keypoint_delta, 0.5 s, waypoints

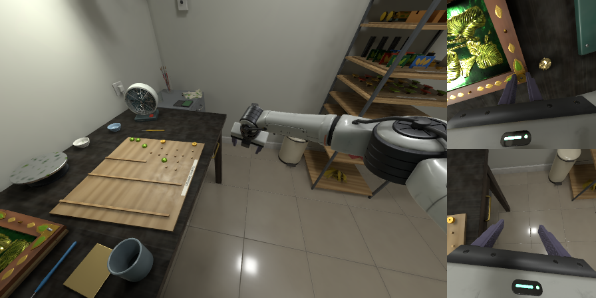R 104 440 526, 7 85 52, 93 14 -35, 96. L -830 466 -104, 0 100 0, -37 0 -93, 25. Base. Camera 526, 0 65 76, 100 0 0

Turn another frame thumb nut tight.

R500500500 L500500501497500538503500461 B500500500
